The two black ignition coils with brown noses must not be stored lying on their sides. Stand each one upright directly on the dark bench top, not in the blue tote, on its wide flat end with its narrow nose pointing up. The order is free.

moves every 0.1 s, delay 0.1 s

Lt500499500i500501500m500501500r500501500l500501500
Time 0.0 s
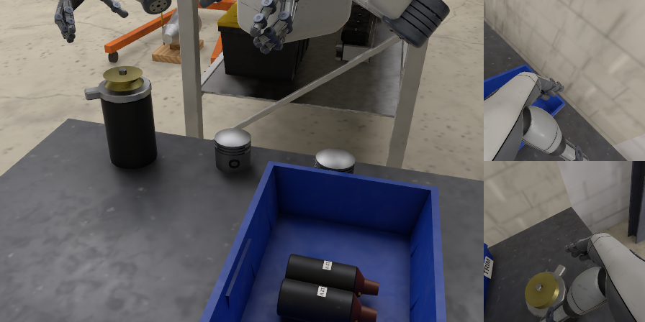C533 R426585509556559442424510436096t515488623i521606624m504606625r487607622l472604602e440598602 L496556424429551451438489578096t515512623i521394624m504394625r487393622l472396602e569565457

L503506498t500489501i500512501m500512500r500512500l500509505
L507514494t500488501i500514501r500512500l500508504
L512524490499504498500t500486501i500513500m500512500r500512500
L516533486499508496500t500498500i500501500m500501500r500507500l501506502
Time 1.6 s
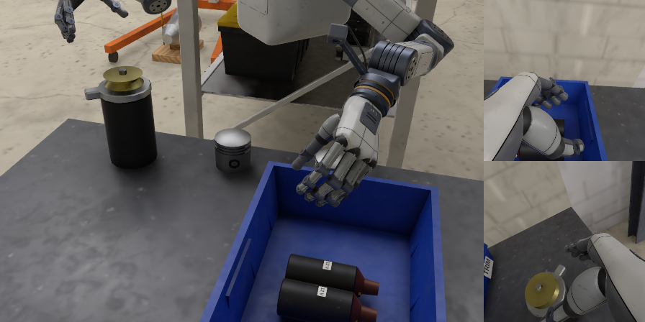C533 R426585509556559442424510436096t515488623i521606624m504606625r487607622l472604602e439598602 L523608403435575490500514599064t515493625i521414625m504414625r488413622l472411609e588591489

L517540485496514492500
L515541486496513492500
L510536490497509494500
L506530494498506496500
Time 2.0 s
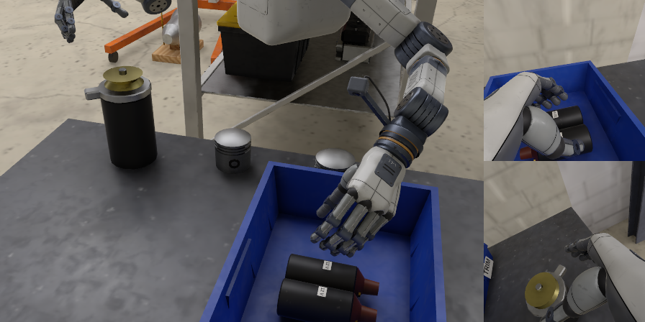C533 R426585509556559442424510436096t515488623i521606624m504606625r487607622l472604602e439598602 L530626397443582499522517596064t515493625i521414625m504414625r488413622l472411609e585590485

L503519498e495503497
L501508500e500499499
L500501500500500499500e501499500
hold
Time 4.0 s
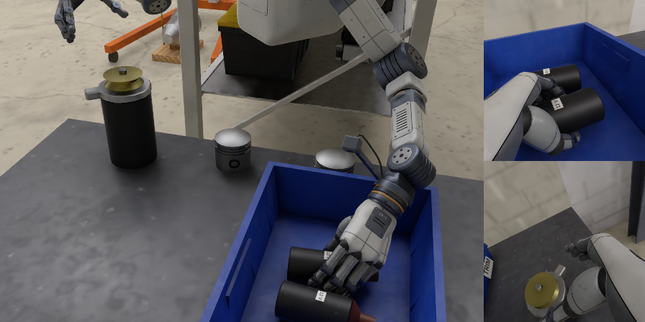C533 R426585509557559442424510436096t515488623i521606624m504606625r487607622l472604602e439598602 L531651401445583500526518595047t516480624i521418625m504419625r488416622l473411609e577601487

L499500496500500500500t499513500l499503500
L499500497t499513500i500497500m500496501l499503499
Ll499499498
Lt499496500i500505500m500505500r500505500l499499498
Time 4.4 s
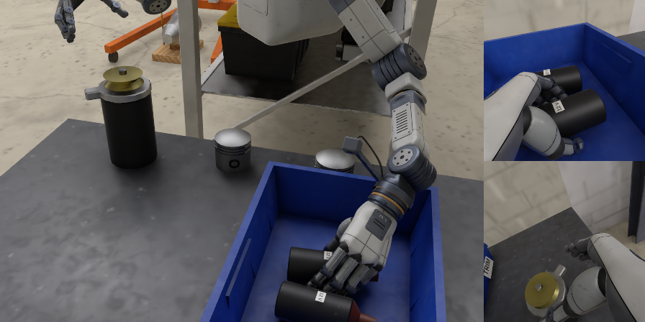C533 R426585509556559442424510436096t515488623i521606624m504606625r487607622l472604602e439598602 L531651399445583500526518595060t516491624i521416625m504417625r488416622l473417610e576601485

Li500505500m500505500l500504499
Lt499494500i500505500m500505500r500505500l500507500
Lt499495500i500505500m500505500r500505500l500507500
Lt499495500i500505500m500505500r500505500l500507501
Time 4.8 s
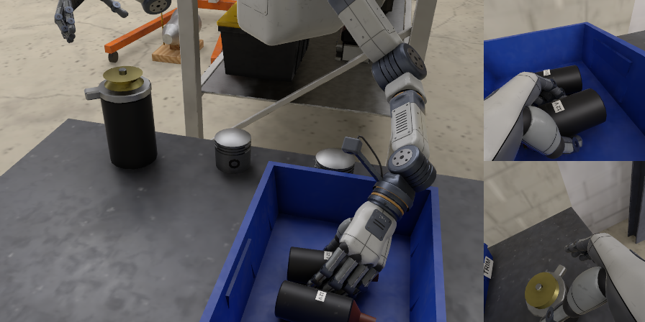C533 R426585509557559442424510436096t515488623i521606624m504606625r487607622l472604602e439598602 L531651399445583500526517595050t516487624i521421625m504423625r488421622l472421609e576601485

Lt499500500i500499500m500505500r500505500l500506500
Li500499500m500505500r500505500l500506500
Lt500489499i500506499m500502499r500504500l500501500
Lt502471494i500516498m500506498
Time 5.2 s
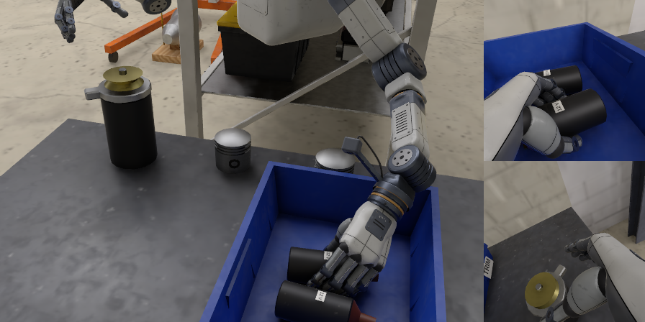C533 R426585509557559442424510436096t515488623i521606624m504606625r487607622l472604602e439598602 L531651399445583500526518595048t515487624i521421625m504427626r488428622l472429609e576601485

Lt504456486i499524495m500511496
Lt504455484i499525494m500513496
Lt505456483i499529492m501516495r499505500l500503500
L500500500
Lm501517494
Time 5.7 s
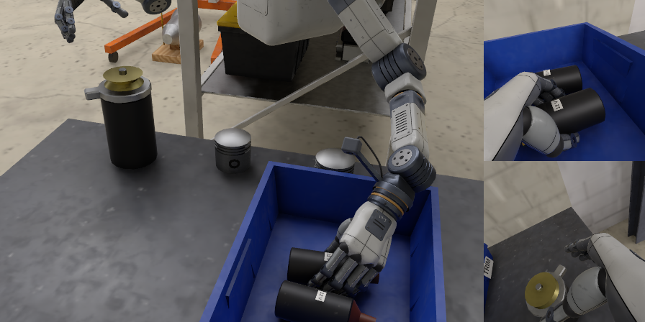C533 R426585509557559442424510436096t515488623i521606624m504606625r487607622l472604602e439598602 L531651399445584499526518595042t514481624i520422625m503427626r488428622l472428609e576601485

Ll500502500
L500498500
L499489501
L496478501499501500500
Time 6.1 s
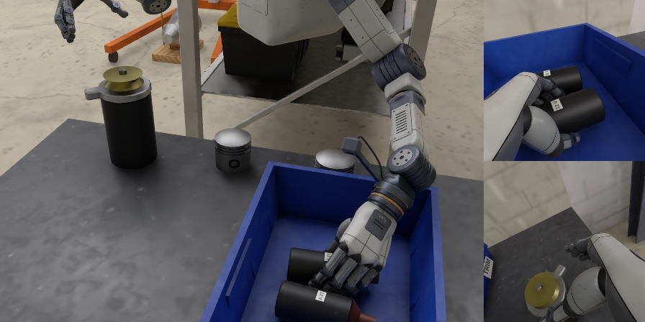C533 R426585509557559442424510436096t515488623i521606624m504606625r487607622l472604602e439598602 L531651399445583499526518595042t515481624i520422625m503427626r487429622l472430609e576601485

L489465500492503501500t505456483r501507498l501503500
L484458502488505501500e509494505
L478458503485507501500e506496505
L474460503484508502500i501530492r500503499l500499500e502500503
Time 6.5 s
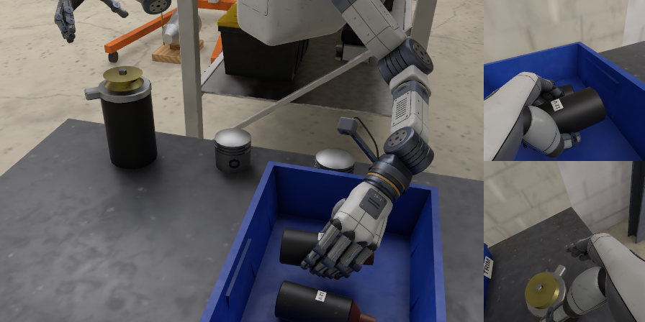C533 R426585509557559442424510436096t515488623i521606624m504606625r487607622l472604602e439598602 L527639400444583494530526592042t516482624i520422625m503427626r487433622l472431609e580599487

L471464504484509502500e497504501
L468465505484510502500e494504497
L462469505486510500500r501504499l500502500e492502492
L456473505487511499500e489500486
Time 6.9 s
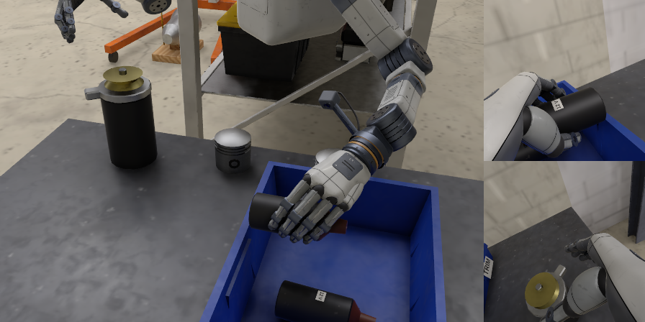C533 R426585509557559442424510436096t515488623i521606624m504606625r487607622l472604602e440597602 L514624401441579483541547578042t516482624i522422626m504428626r487433622l472430609e579600488

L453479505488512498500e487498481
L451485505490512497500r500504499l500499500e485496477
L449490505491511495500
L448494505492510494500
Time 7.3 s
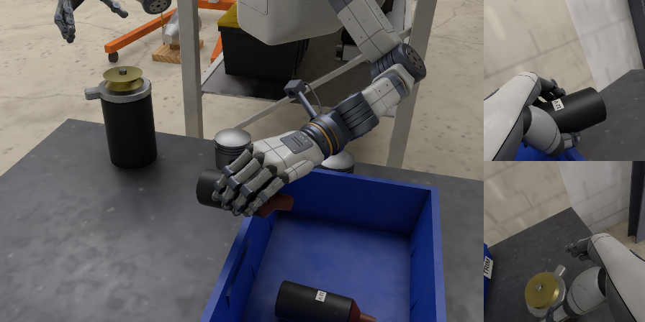C533 R426585509556559442424510436096t515488623i521606624m504606625r487607622l472604602e440598602 L494615403440577480554558561042t516482624i522422626m504428626r488433622l472431609e573599480

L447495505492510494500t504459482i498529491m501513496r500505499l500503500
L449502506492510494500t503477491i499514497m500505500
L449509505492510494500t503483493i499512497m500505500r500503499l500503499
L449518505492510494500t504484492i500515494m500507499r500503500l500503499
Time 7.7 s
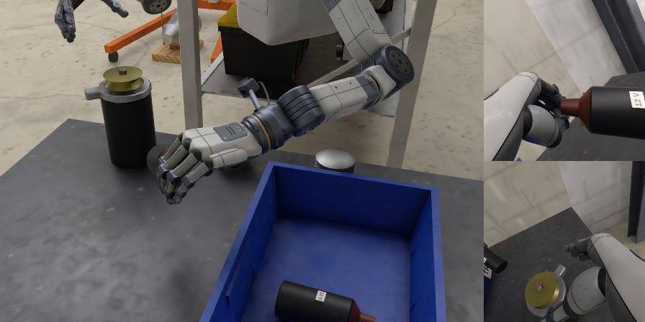C533 R426585510556559442424510436096t515488623i521606624m504606625r487607622l472604602e439598602 L471614404443580479567560544000t516449615i520443622m505445621r488439620l472432609e563596469

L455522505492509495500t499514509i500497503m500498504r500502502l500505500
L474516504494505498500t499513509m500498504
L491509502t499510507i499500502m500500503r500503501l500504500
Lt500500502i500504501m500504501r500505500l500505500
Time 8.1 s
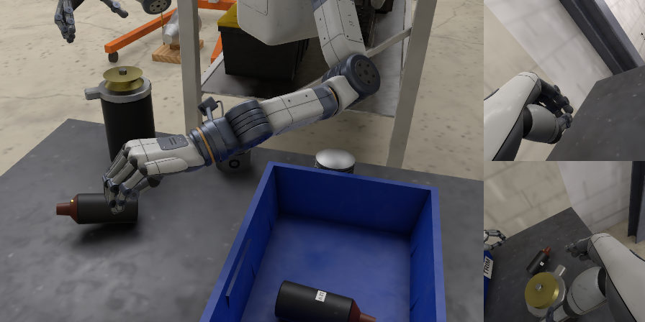C533 R426585509556559442424510436096t515488623i521606624m504606625r487607622l472604602e439598602 L454620406445580477575559528000t515457623i521441625m504445625r488441622l472437609e548598465

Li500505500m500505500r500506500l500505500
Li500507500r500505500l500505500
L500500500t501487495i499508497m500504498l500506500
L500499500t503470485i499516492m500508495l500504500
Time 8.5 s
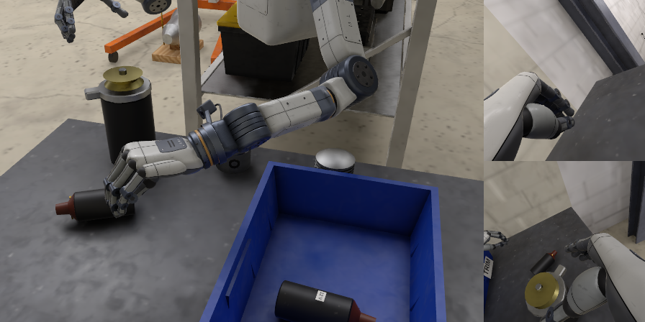C533 R426585509557559442424510436096t515488623i521606624m504606625r487607622l472604602e439598602 L453621406445580476575560528000t515458625i521445626m504449626r488447622l472443609e548599466

Lt505461477i498521489m501511494
Lt505468482i498519491m501509495
Lt503479489i498514494m500507497
Lt501488493i498510496m498504498
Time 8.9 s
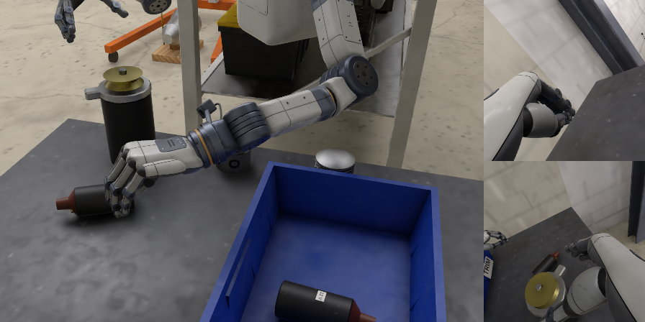C533 R426585509557559442424510436096t515488623i521606624m504606625r487607622l472604602e439598602 L453621406445580476575559528000t515450622i523446626m506450625r488449622l472447609e548599466

Lt500497497i498505498m499502499
Lt499504501i498501500m500500501
Lt500503500m500499501
L499500501t500502500i500501500
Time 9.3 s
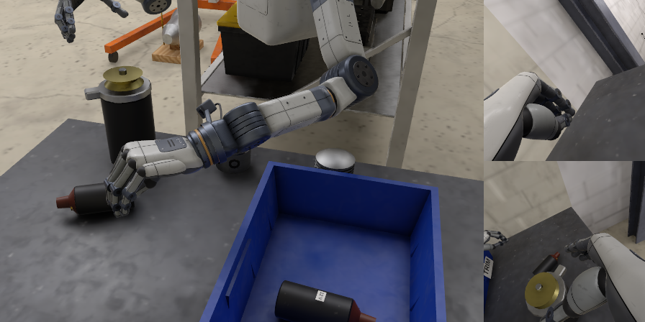C533 R426585509557559442424510436096t515488623i521606624m504606625r487607622l472604602e439598602 L453621406445580476575559528000t514453622i522445626m503451625r488449622l472447609e548599466

L496502509499501500500t499512502i501492501m499489502r499491501l498492502
L493503517498502499500t499530503i501477502m499472503r499477502l497478503
L492504519495505497500t499540501i501466500m499465501r500468500l499469500
L492503518491508496500t500531500i499474499m501476499l501476498
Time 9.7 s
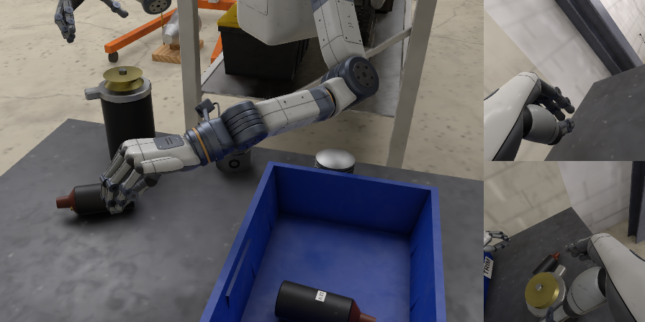C533 R426585509557559442424510436096t515488623i521606624m504606625r487607622l472604602e439598602 L452621409445580476576559526015t514467624i523436628m502438627r487438623l470437612e549600466

L492503518488511495500i498486498m501485498r501488499l502483496
L493502518488513494500t501506499m501493498r500491499l502492498
L493502516488513494500r500494499l501495499
L493502515488513494500t501500500
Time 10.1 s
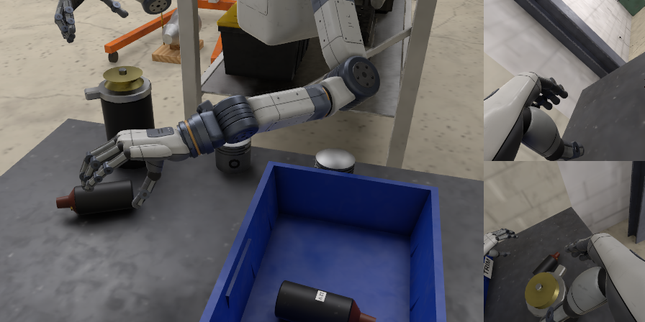C533 R426585509557559442424510436096t515488623i521606624m504606625r487607622l472604602e439598602 L449623417447580472583556505072t514497624i522409626m503410626r487413622l472409608e549599466

L493502515489514494500i499501499m501500500
L494502514489514494500
L495502513490514494500t500499500
L494502514490514494500
